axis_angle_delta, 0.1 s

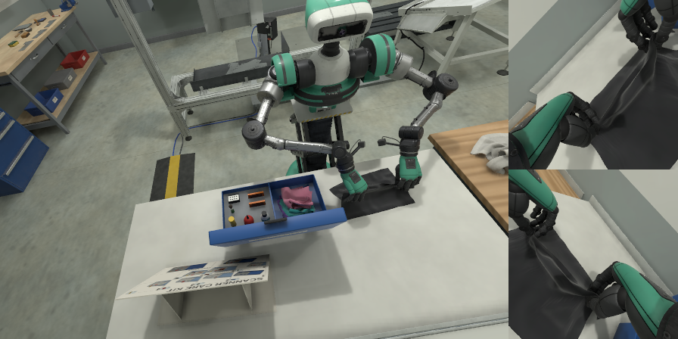R 517 -20 922, 1 -1 -100, 90 43 1, 0, tips 16 38 123, 20 51 125, 4 53 125, -13 47 122, -28 49 109. L 490 176 895, 0 -1 -100, -98 19 -1, 0, tips 15 -43 122, 21 -57 125, 4 -57 124, -13 -55 121, -27 -57 109. Base. Camera 974 -364 1781, -62 -4 -78, 12 98 -14

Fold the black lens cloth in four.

right position: -0.3 -0.2 2.1; rotation: -0.33 0.94 0.02 0.9; thumb: 0.1 1.2 -0.4; index: 0.0 -0.7 -0.2; middle: 0.1 -0.3 -0.1; ring: 0.0 0.0 0.0; little: 0.0 0.0 0.0
left position: -0.1 -0.1 2.6; rotation: 0.37 0.80 -0.47 0.1; gripper: 0.0; thumb: 0.1 -0.6 -0.2; index: 0.0 0.6 -0.2; middle: 0.0 0.1 0.0; ring: 0.0 0.1 0.0; little: 0.0 0.0 0.0
base: 0.0 0.0 0.0
